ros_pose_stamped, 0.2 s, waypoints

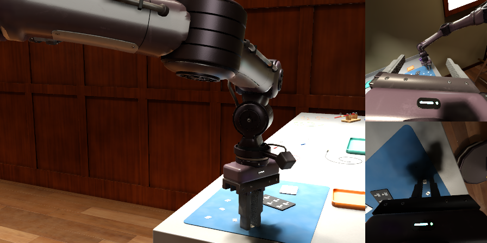R 555 -389 12, 0 0 -100, -94 35 0, 18. L 520 45 400, -10 -99 -7, -92 12 -38, 110. Camera -146 -679 340, 83 53 -17, 54 -84 0
right_pose: {position: {x: 0.5550, y: -0.3891, z: 0.0120}, orientation: {x: -0.569, y: 0.822, z: 0.000, w: 0.000}}
right_gripper: {position: 0.0182}
left_pose: {position: {x: 0.5202, y: 0.0452, z: 0.4004}, orientation: {x: 0.377, y: -0.628, z: 0.546, w: 0.406}}
left_gripper: {position: 0.1100}

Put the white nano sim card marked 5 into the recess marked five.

right_pose: {position: {x: 0.5550, y: -0.3892, z: 0.0101}, orientation: {x: -0.569, y: 0.822, z: 0.001, w: -0.001}}
right_gripper: {position: 0.0105}
left_pose: {position: {x: 0.5202, y: 0.0449, z: 0.4005}, orientation: {x: 0.377, y: -0.628, z: 0.546, w: 0.406}}
